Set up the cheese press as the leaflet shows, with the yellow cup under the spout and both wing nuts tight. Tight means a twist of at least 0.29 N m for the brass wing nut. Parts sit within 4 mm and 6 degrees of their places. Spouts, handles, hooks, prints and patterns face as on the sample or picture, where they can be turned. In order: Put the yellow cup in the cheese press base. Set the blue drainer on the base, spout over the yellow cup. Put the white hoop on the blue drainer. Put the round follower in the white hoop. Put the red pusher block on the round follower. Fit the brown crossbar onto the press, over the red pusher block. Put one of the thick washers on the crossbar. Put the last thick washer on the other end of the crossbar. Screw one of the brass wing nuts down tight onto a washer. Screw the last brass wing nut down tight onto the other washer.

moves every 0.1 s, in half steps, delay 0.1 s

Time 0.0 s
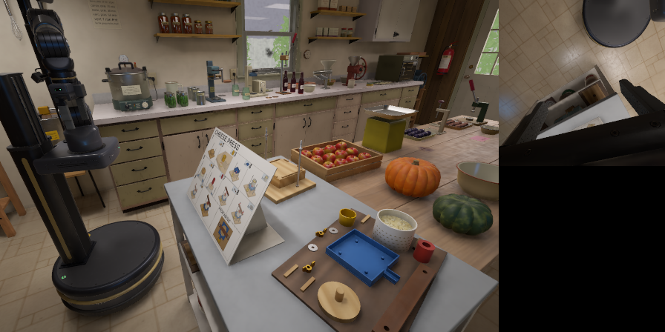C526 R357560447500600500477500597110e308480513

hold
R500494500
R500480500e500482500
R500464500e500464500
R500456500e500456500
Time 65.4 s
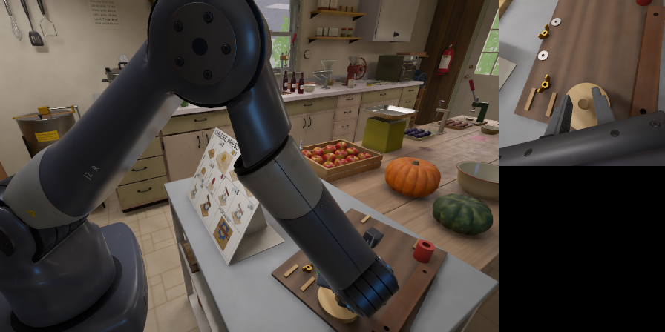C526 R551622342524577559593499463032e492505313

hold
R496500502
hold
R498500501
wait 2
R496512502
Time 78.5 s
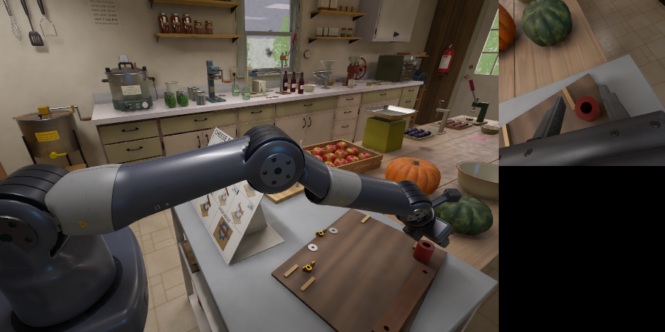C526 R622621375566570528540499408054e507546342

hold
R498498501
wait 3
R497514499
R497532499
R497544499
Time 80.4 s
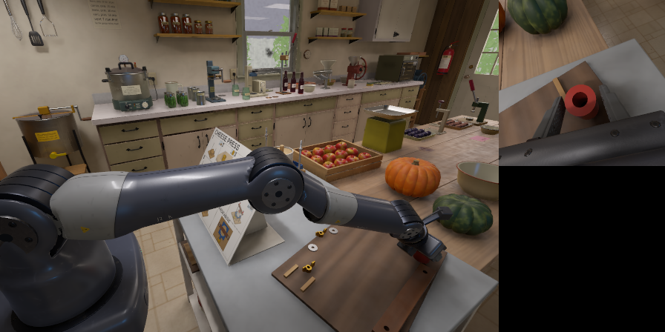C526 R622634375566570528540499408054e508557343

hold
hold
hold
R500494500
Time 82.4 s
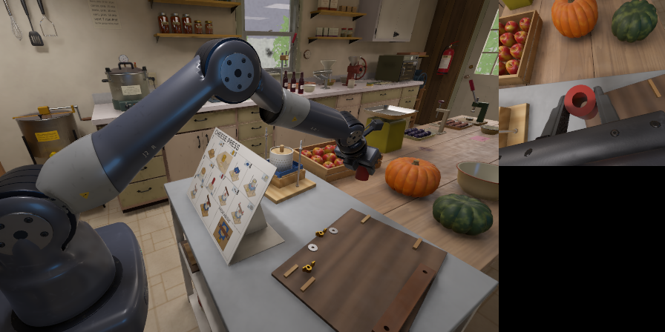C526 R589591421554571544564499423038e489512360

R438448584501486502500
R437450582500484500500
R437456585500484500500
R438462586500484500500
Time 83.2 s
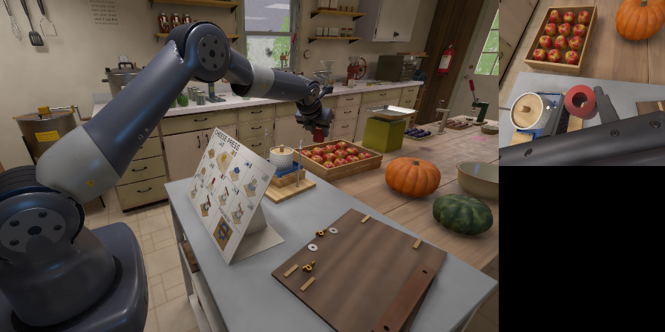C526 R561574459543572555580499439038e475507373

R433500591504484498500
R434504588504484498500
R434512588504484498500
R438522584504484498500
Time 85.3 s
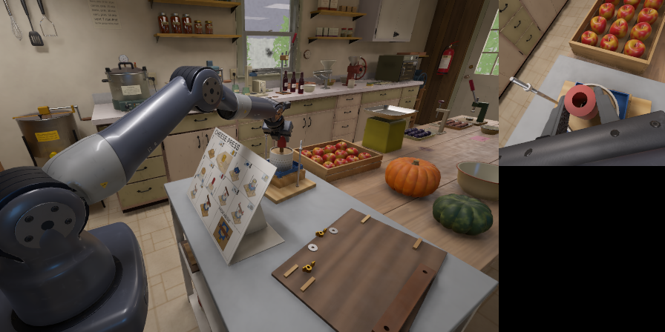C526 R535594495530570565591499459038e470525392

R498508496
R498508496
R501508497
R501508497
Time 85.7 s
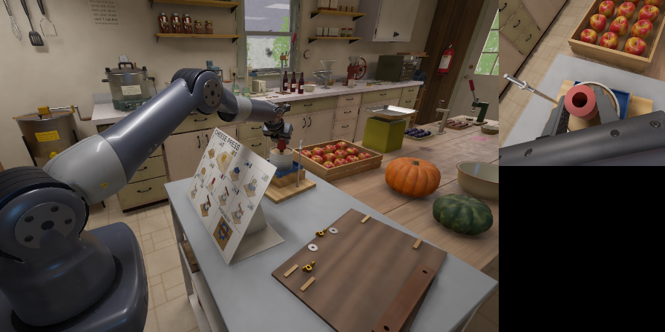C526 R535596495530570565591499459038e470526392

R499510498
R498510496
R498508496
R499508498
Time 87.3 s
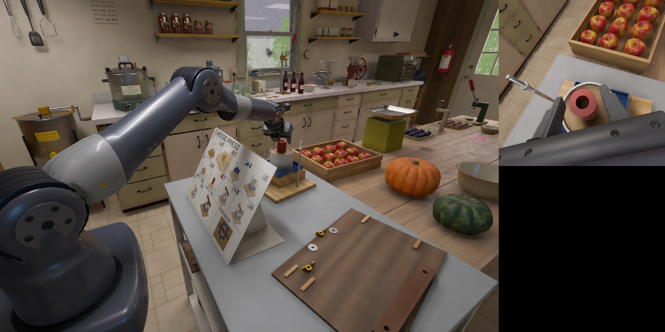C526 R535593494530570565591499458054e470525392

R487476425493504504500
R484502399489506506500
R483516393490506507500
R486522391489508508500
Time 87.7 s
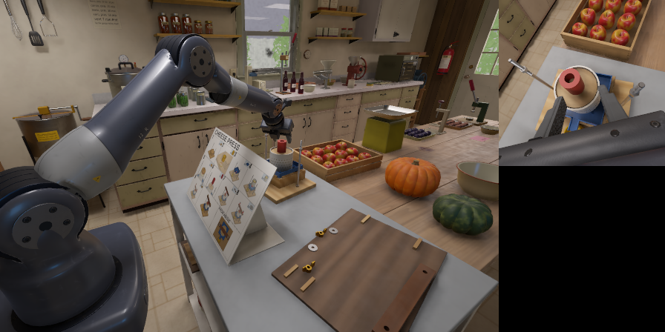C526 R533589478530574560589499455051e467510384

R494524389488508507500
R504524391487508505500
R514526392487508505500
R528526396485510506500
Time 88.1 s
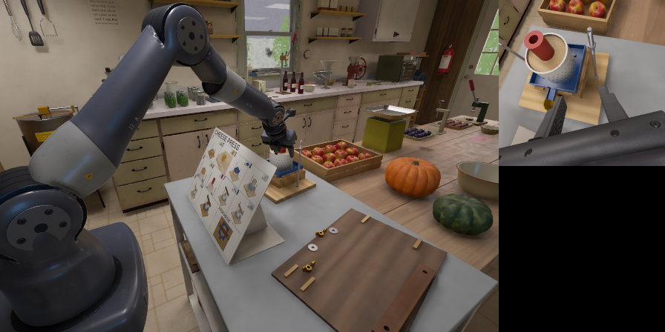C526 R533595454530580551587499450051e466500375

R539526399485510506500
R547526402484510504500
R551526406486510503500
R554528407484512504500
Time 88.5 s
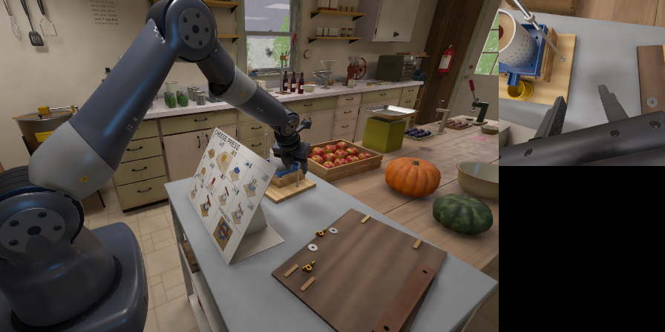C526 R542601433531586540583496444051e471498368

R557528408484512504500
R557526408486512503500
R556526406486510503500
R554524407484510504500
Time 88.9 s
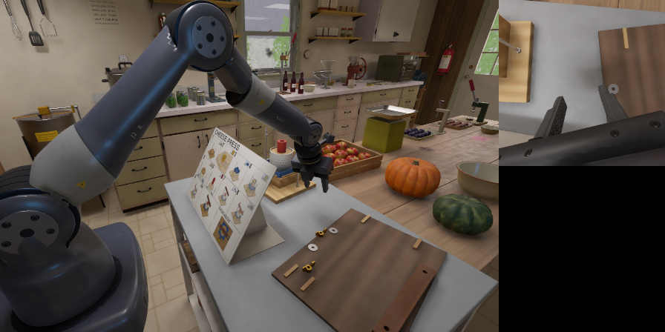C526 R554607413531591527578492438051e478501362

R555524409485512506500
R555526409487512505500
R554526407487510505500
R553524410485510506500
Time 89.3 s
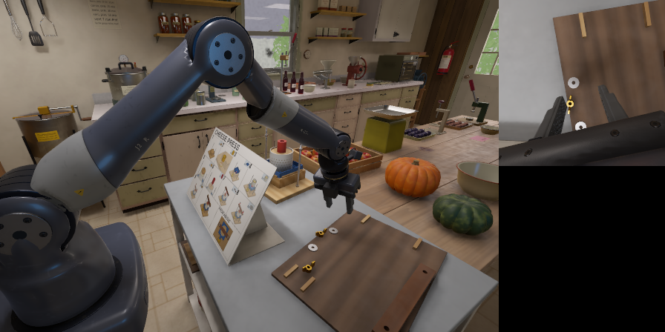C526 R567613393529595515573488433051e486507356

R553524410484512504500
R555526409486512503500
R555526409487510505500
R553526410486510508500
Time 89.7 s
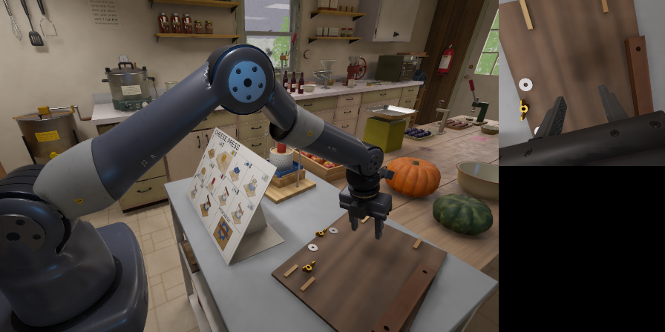C526 R579619374526597502568484428051e495516350

R553524410486512508500
R551524413487512505500
R549524414487510505500
R539524433490506503500
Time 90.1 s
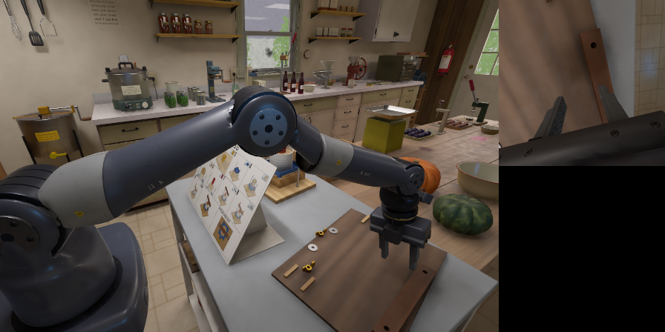C526 R591625355520598490563480425051e503530344

R524526460495504503500
R510522481
hold
R497500499499500498500
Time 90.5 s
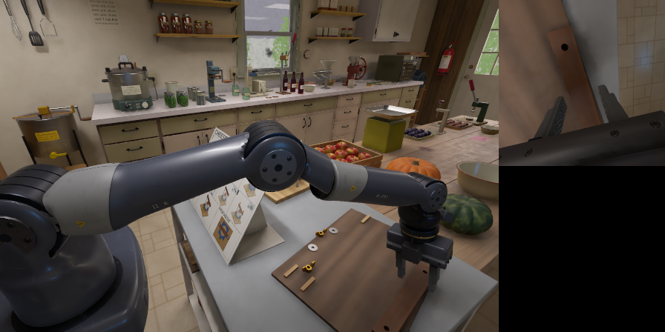C526 R596630347517598486561478424051e507544340

R498498501
hold
hold
R500516500
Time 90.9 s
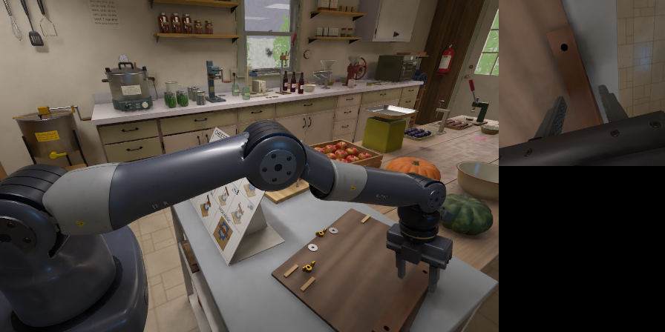C526 R596630347518597486561478424051e507544340

R502532499
R500534500
R500524500500502500477
hold
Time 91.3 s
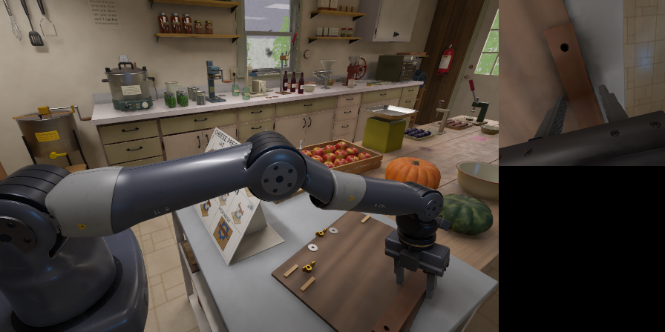C526 R596636347518597486561478424051e508549340

R497504499
hold
hold
hold
R497496499
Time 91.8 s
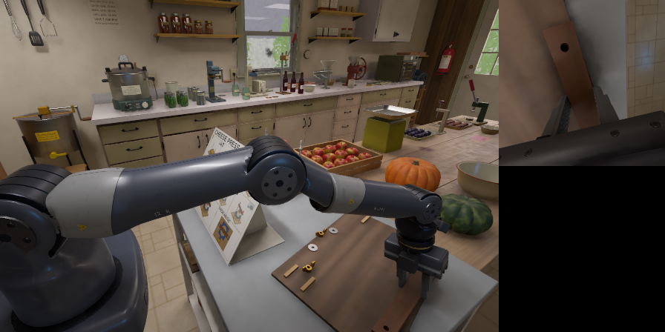C526 R596637347518597486560478423037e508551340

R498480501500498500500
R497460506500494500500
R488440527500486500500
R478432548500474500500
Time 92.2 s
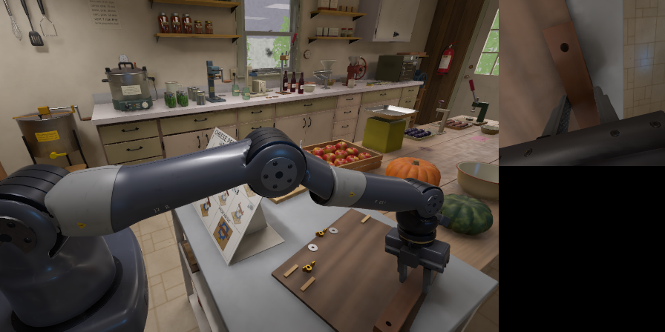C526 R596632348518597487563478425037e507547341

R472432565500464500500
R469436576500458500500
R467438582500458500500
R465438583500456500500
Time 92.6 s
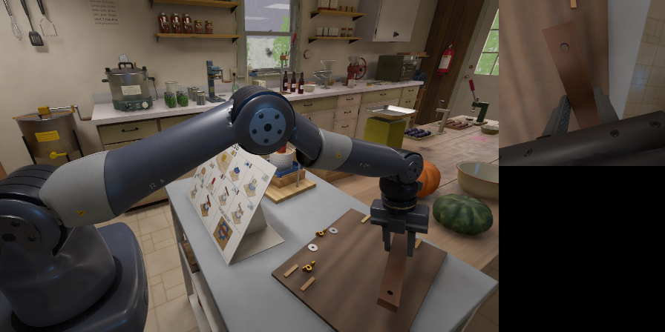C526 R590618363521597492581478446037e503531346

R466438580500456500500
R466438580500456500500
R465438583501456502500
R465438583501456502500
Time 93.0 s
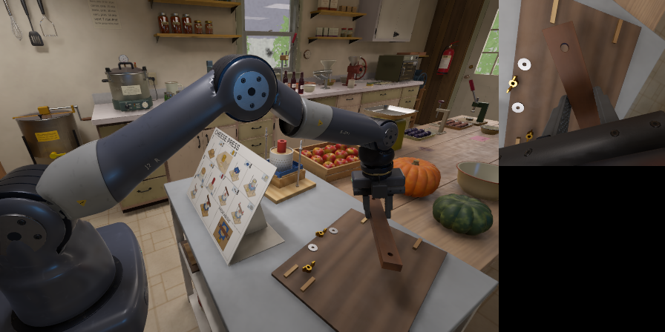C526 R583605381523597499594477475037e496519352

R466438580500456500500
R464440581500456500500
R465438583500456500500
R464438581500456500500
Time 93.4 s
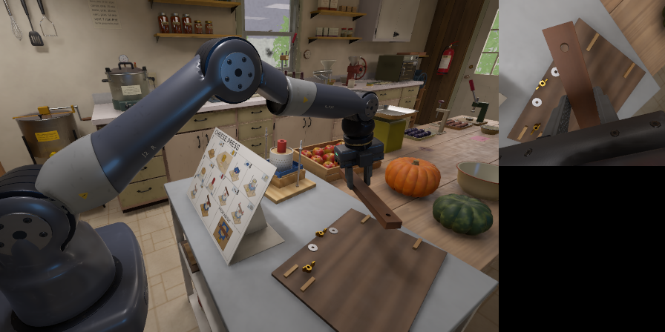C526 R575592399521597506597478508037e490513358

R464438581500456500500
R465440578500458500500
R467444573500460500500
R470450566500464500500
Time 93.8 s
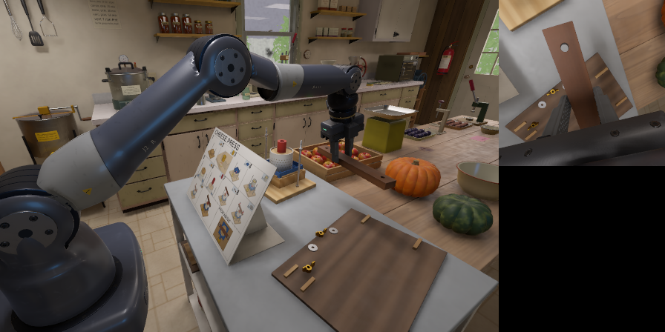C526 R568579417518597513590478539037e486512364

R478462548501472502500
R485474531501482502500
R492486514500492500500
hold
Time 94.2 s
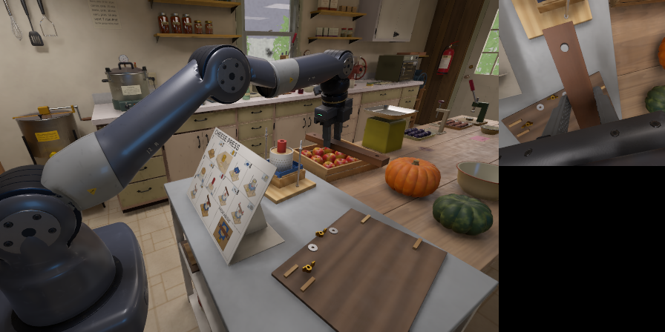C526 R564572427515598516581479555037e485515369

hold
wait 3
R500498496
hold
R500498496
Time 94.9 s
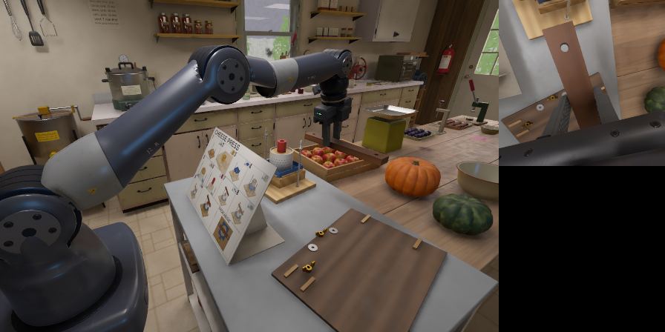C526 R564572427515598516581479555037e485515369

hold
hold
hold
B500506500
B500516500
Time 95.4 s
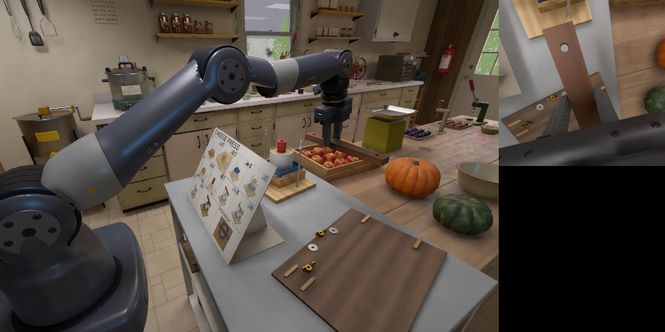C526 R564572427515598516581479555037e485515369

B501528500
B501538500
B501547500
B500555500
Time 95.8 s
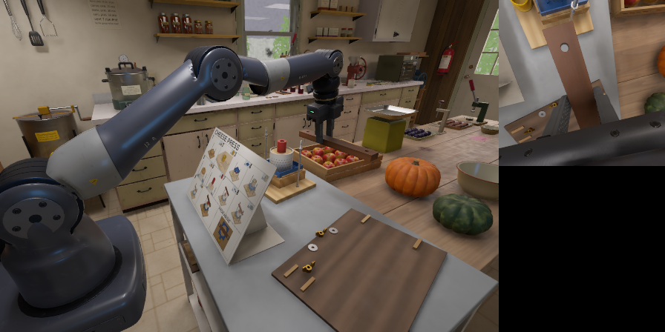C526 R559572436515598516581479555037e480515379

B501561500
B501564500
B501565500
B501566500
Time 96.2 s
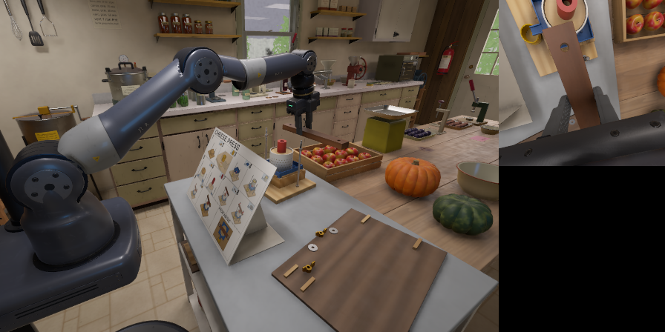C526 R547572459515598516581479555037e468515402

R498496496 B501565500
B501560500
B501553500
B501545500
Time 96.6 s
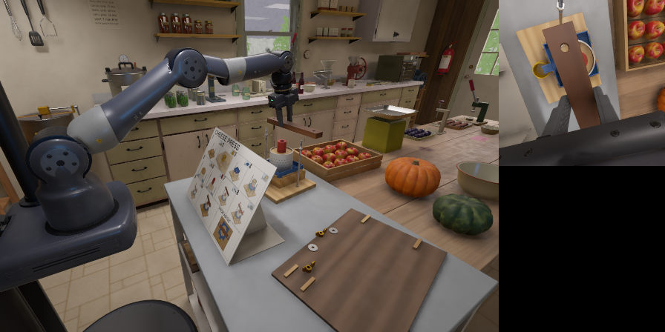C526 R534572484515598516581479555037e455515426

B500536500
B500525500
B500513500
hold
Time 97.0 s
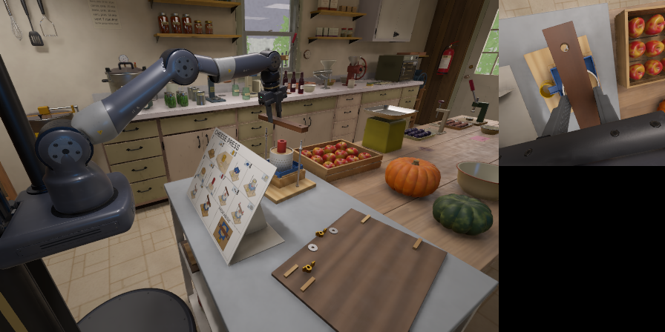C526 R526572498515598515581479555037e448515440

hold
hold
hold
R504516503
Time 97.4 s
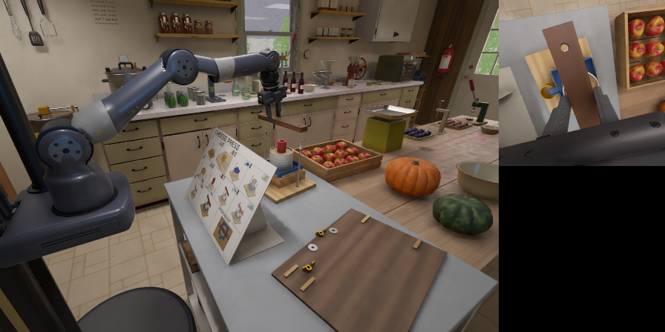C526 R526572499515598516581479555037e447515441

R511534503
R514542504497500499500
R511534503
R504520503
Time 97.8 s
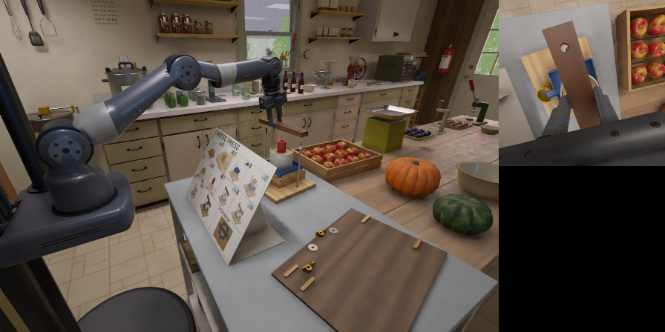C526 R528578500515598515581479555037e449520443

hold
R499496498500498500500
hold
R498498496
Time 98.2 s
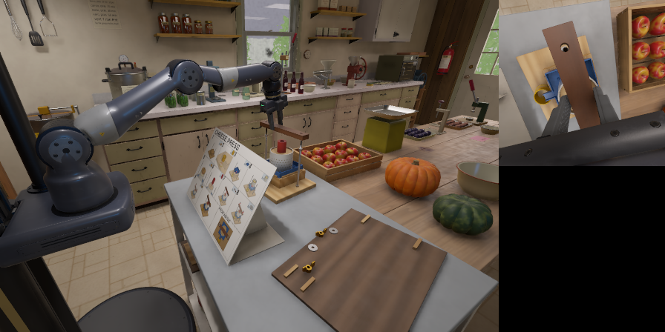C526 R529581500515598515581479555037e450523444

hold
hold
R499498498
R501500497
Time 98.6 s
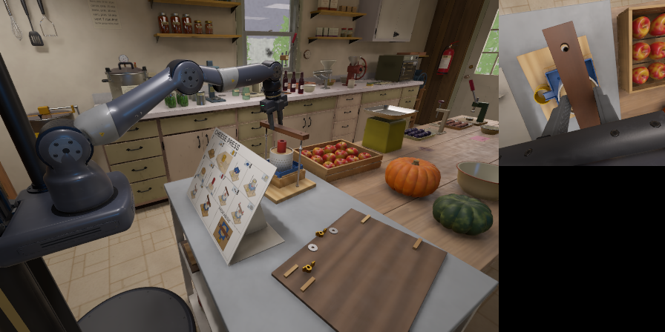C526 R529581500515598515580479556037e450523443

R503504496500502500500
R503506496
R499508498
R497510499
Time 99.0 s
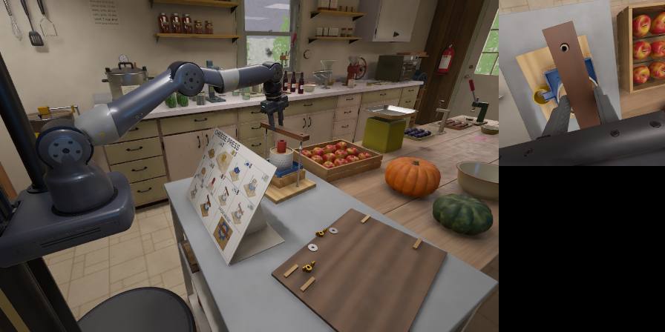C526 R530582500515598514581480555037e451524444

R499510498
R498510496
R498508496
R498508496
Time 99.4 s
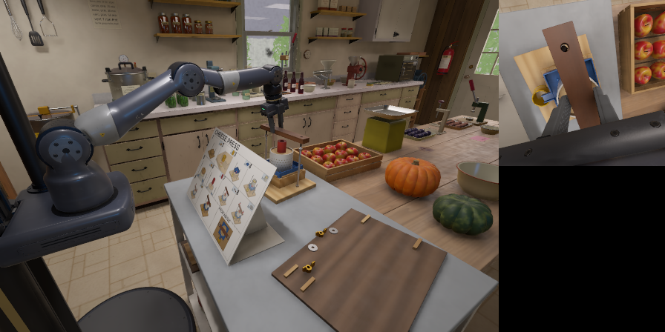C526 R530585500515598514581480555037e451524444

R499508498
R499508498
R499510498
R498510496
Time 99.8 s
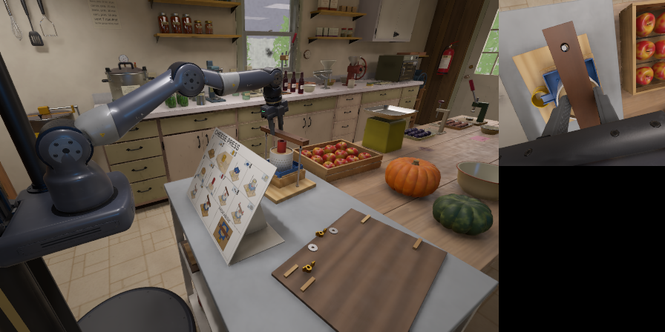C526 R530587500515598514581479555037e451524444

R498510496
R499508498500500500500
R499508498
R499508498
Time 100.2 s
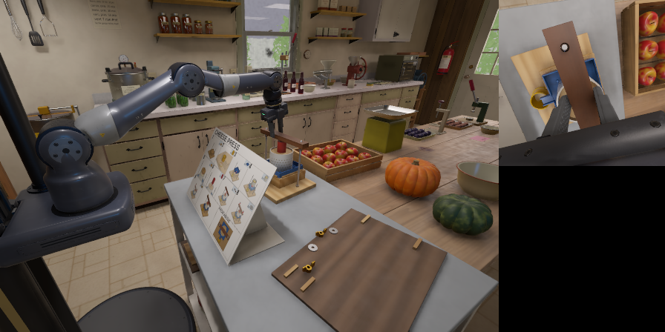C526 R530590500515598514581480555037e451525444

R498506496
hold
hold
R499502498500500500515
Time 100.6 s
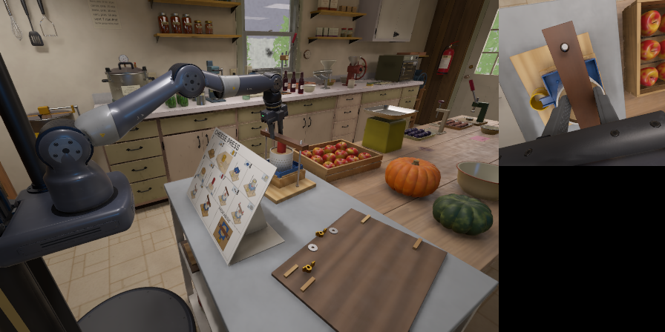C526 R530591500515598514581480555037e451525444

hold
hold
hold
R497496499
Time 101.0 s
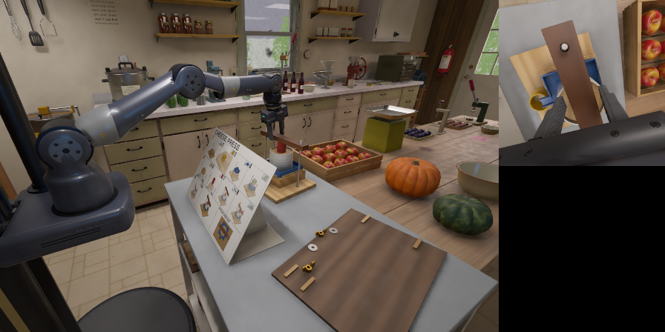C526 R530592500515598514581480555052e451526444

R498482496
R500464491500500500488
R503454464502506504500
R507458433505514504500
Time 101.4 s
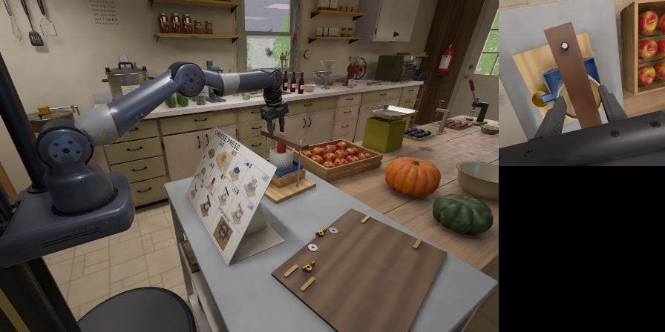C526 R530587499515598514581480555046e451524443

R510468406507518505500
R509482395507520505500
R512492389506520506500
R513496390508520507500
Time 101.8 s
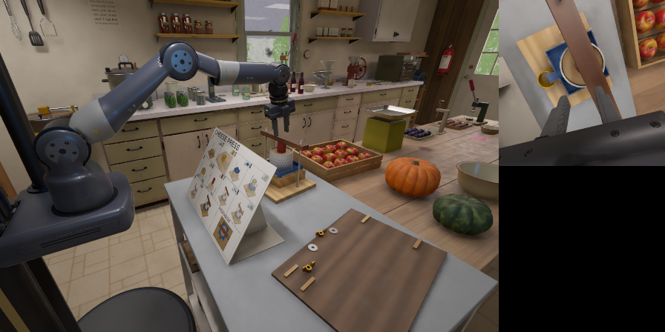C526 R532582479513598517589481542040e450511432

R513504390508520507500
R512510389506522506500
R511522394506520506500
R512530396507520508500
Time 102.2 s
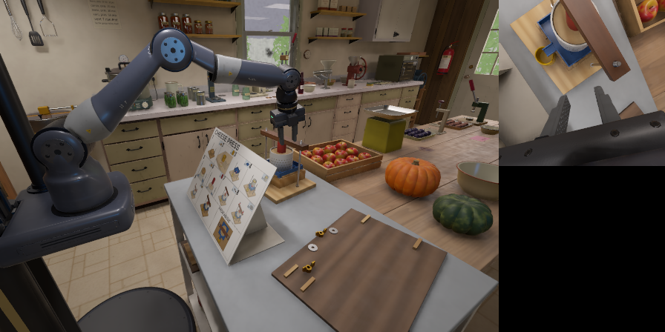C526 R536583455511597521595484526040e451505420

R512540400507520508500
R512550400504520507500
R509554404504518507500
R511554407506516506500
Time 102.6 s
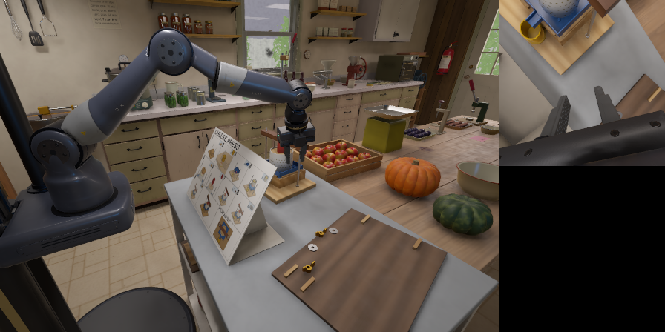C526 R539593433508597523599489511040e454506409

R509556408506516506500
R510558406504518507500
R511558407506518506500
R509558408506518506500
